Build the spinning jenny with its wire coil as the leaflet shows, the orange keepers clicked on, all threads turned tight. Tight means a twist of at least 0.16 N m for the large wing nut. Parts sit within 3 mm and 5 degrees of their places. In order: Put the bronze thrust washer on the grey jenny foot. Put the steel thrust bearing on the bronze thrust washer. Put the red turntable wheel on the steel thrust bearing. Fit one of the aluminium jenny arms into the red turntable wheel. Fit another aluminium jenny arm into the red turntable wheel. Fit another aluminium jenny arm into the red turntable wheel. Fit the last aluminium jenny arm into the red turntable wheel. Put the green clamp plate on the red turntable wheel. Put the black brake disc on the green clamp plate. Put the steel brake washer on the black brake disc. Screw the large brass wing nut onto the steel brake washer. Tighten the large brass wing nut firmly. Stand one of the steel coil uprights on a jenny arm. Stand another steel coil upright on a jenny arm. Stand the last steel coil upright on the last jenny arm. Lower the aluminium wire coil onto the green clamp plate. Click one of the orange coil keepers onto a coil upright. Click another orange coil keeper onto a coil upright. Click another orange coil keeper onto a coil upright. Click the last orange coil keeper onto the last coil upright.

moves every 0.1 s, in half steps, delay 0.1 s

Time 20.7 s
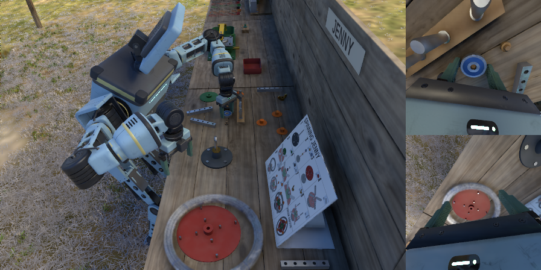C539 R463688444500600500565500576110e397654410 L516739589500600500423500437054e501659661

L500500500500500500490
L500500500500500500490
L500490500500500500490
L500472500
L498450490
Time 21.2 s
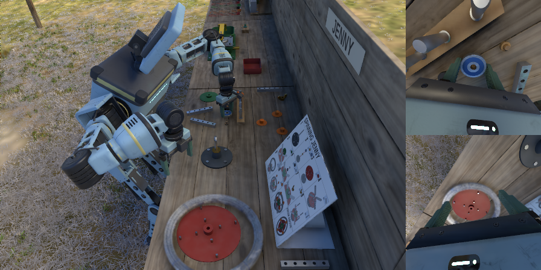C539 R463688444500600500565500576110e397654410 L516738589500600500423500436054e501659661

L495428473
L494426445
L489442411e542452422
L487454390e550452396
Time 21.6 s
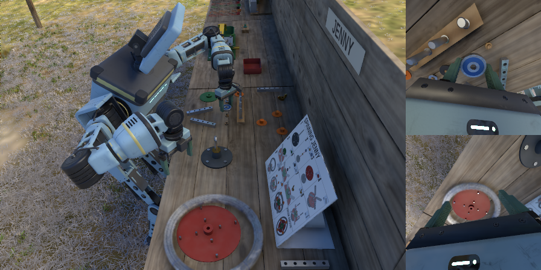C539 R463687444500600500565500576110e397654410 L515724580500600500423500436054e503654658

L487456384e544462391
L485458386e534466390
L484458387e524468391
L485456386e515472392
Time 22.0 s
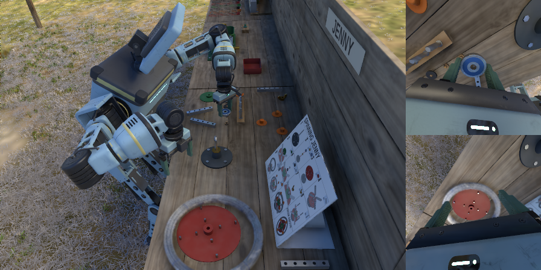C539 R463687444500600500565500576110e397654410 L512714555500600500423500436054e512644634

L485458386e507474389
L487458384e498476390
L485456386e490478390
L486460389e484486396
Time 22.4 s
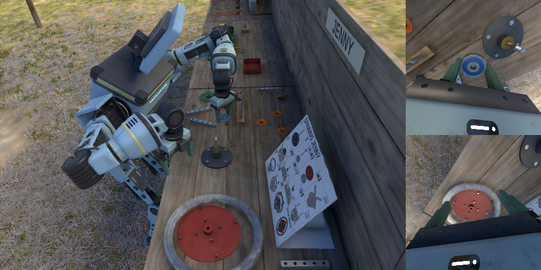C539 R463688444500600500565500576110e397654410 L508705530500600500423500436054e514638609

L487468390e479492393
L488492416e483504419
L494516454e493512455
L499526486e502516486
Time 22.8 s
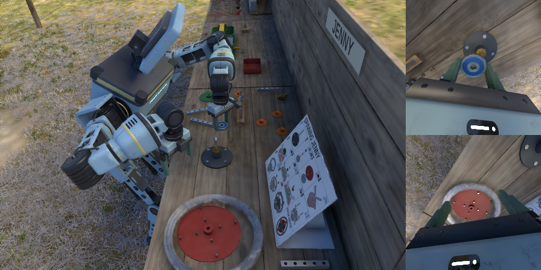C539 R463688443500600500565500576110e397654410 L505701509500600500423500437054e510637587

L501514499499500501500e503508497
L500502500
hold
hold
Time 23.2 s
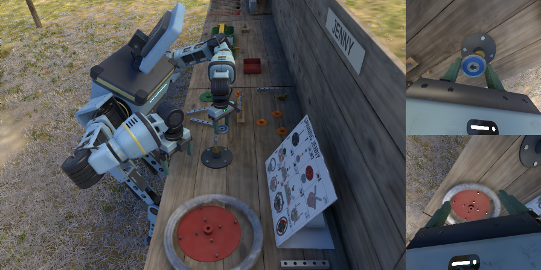C539 R463688444500600500565500576110e397654410 L505704508500600500423500436054e510639585

L486502498
L472504495
L463510493
L464518494
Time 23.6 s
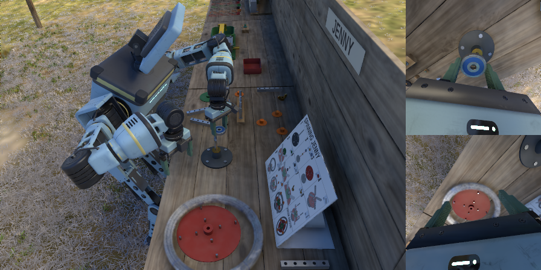C539 R463688444500600500565500576110e397654410 L501704507500600500423500436054e510639584

L479524497
L493524499
L500526500
L500528500
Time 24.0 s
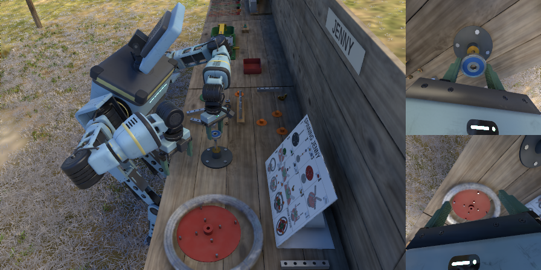C539 R463688444500600500565500576110e397654410 L497710507500600500423500436054e510640582

L500530500e501508496
L500530500
L500530500
L500532500
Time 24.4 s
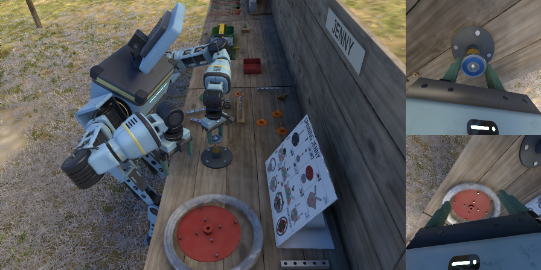C539 R463688444500600500565500576110e397654410 L497716507500600500423500437054e510643581

L500532500
L500532500
L500532500
L500532500
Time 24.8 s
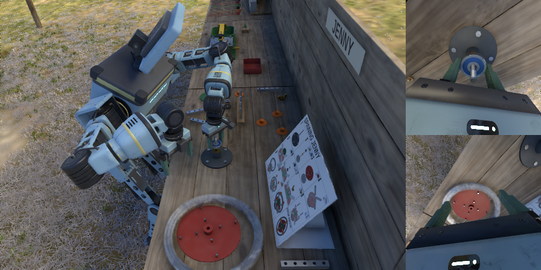C539 R463688444500600500565500576110e397654410 L497724507500600500423500437054e511647580

L500528500
L500520500
L500510500
hold
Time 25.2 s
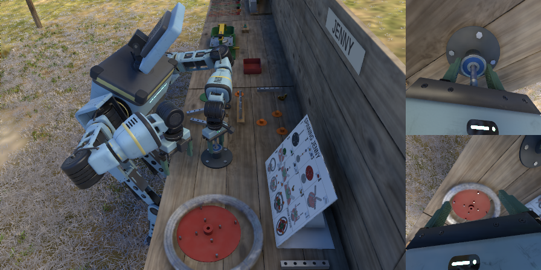C539 R463688444500600500565500576110e397654410 L497729507500600500423500437054e512651579

hold
R500500500500502500460 L500502500500500500514
R500500500500502500460
R500500500500500500460
R500500500500498500460
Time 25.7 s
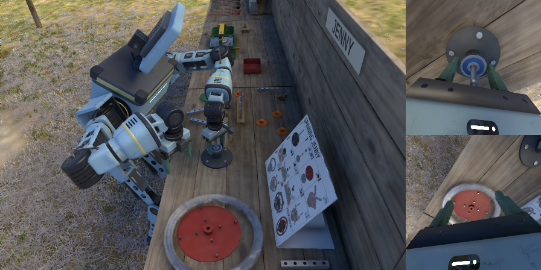C539 R463688444500600500566500575089e397654410 L497729507500600500423500437068e512651579

hold
hold
hold
hold
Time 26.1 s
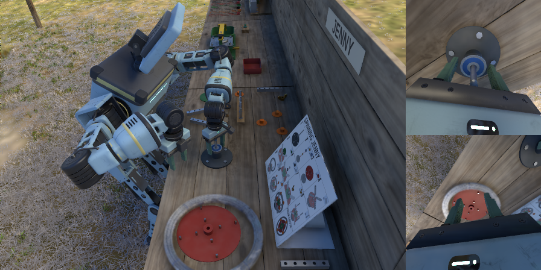C539 R463688444500600500565500576049e397654410 L497729507500600500423500437068e512651579

R504504493500506500500 L500488500e497486500
R511510483500514500500 L500470500
R523522464500528500500 L502444504
R536538443500546500500 L505412510500498500500
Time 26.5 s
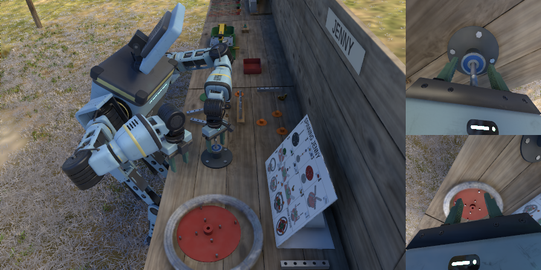C539 R464689441500600500571500570049e397654410 L497725507500600500423500437068e511649580

R544548429500558500500 L513402531500494500500e498446544
R549552420499564499500 L522406559500488500500e501444572
R551558419499564499500 L532430584500484500500e505456592
R548564422499562499500 L540464605501482501500e509476606
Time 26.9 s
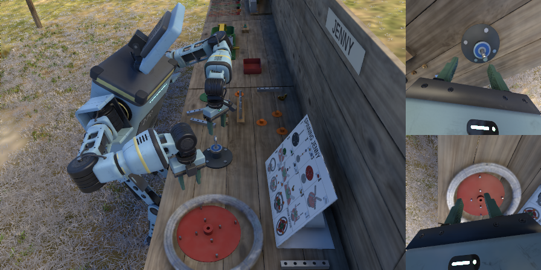C539 R474700425500600500594500533049e399657410 L501705516500600499427500432068e511638590

R544572429499556499500 L544492614501480501500
R537582442499546499500 L546508616501478501500
R527590456499536499500 L544514614501478499500e496510613
R517590472499524499500 L541516612501480499500e487510608
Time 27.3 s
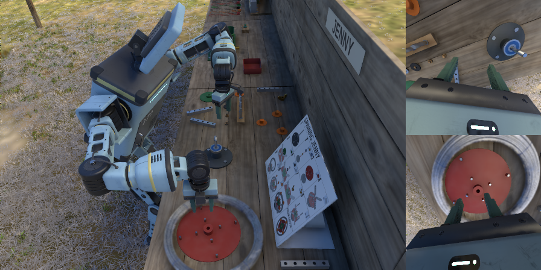C539 R483716411500600500600500494049e405662410 L511703541500600499439499421068e513636615

R509578484499512499500 L533512593501482501500
R505556494499504499500 L524508566501488501500
R501532499500502500500 L516506536501494499500
R499514499
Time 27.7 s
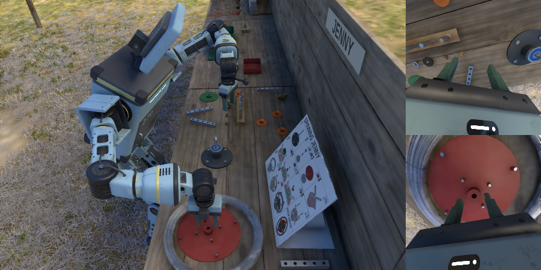C539 R485731408500600500599500486049e408667410 L517706559500600500448500415068e510639634

hold
L500500500
hold
R503506500e504492501 L500500500
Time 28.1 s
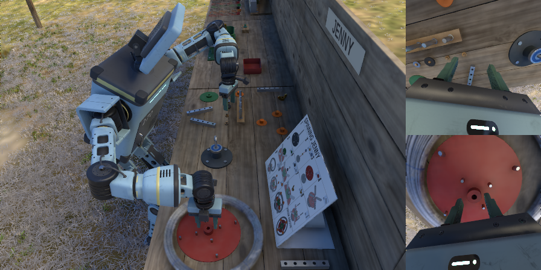C539 R485732407500600500599500485049e408668410 L518706559500600500448500414068e510640636

R504520498e507500501
R504530498e504510501
R500536500e504514501
R501524501
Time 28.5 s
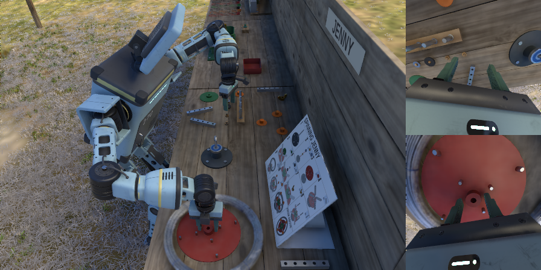C539 R485737407500600500599500485049e409668411 L518706559500600500448500414068e510640636

hold
R500502500
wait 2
R500500500500500500460
R500500500500500500460
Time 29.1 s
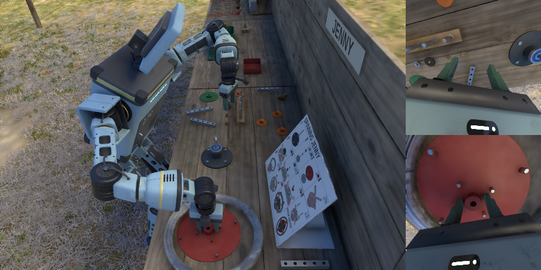C539 R485739407500600500599500485049e410669411 L518706559500600500448500414068e510639636

R500500500500500500460
R500500500500500500466
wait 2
R503498497
R507496493
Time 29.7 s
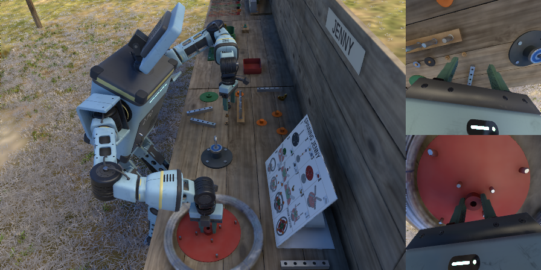C539 R485739407500600500599500485033e410669411 L518706559500600500448500414068e510639636

R510484493
R507466495
R507432510500502500500
R507396534500504497500
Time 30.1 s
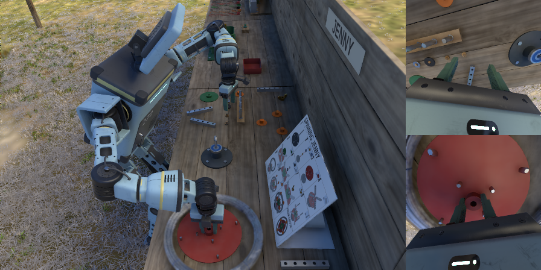C539 R486738406499600500599501485033e411669411 L518706559500600500448500414068e510639636

R507384566499506499500
R511406597499508499500e514466505
R515434617501510499500e527470509
R515450623501510499500e533476511
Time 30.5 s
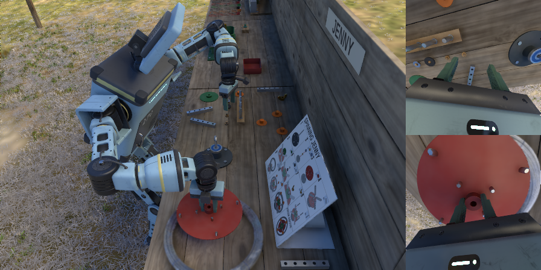C539 R488718419500600499598500480033e411662411 L518706559500600500448500414068e510639636

R515454625500510500500e545476517
R514454627500510500500e553472522
R512456628501510499500e559472527
R512456625501512499500e562472533
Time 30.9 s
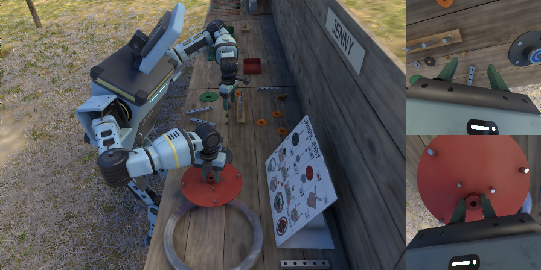C539 R491710446500600499596500471033e421657415 L518706559500600500448500414068e510639636

R514454627501512499500e570470540
R514454627500510500500e571466549
R514458627500510500500e575468558
R512456625501510499500e572464566
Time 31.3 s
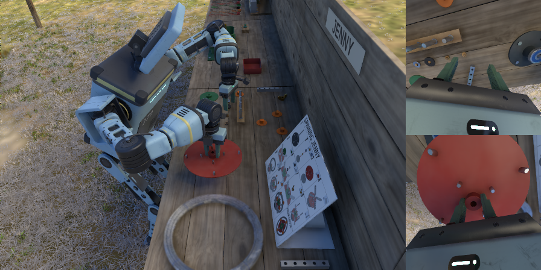C539 R494703473500600500593500462033e436652423 L518706559500600500448500414068e510639636

R512462623501510499500e566466570
R512474617500510500500e564470575
R509494593500508500500e549488559
R505518551e527504530
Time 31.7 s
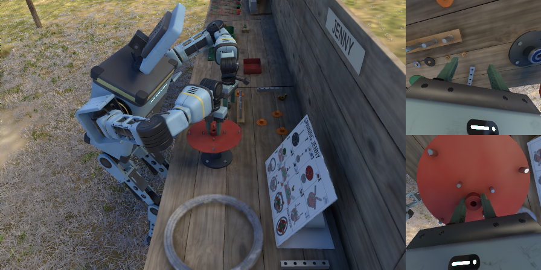C539 R497697500499600499589500454033e451645439 L518706559500600500448500414068e510640636

R501524514e509512505
R499508499e501506499
Re500500500
hold
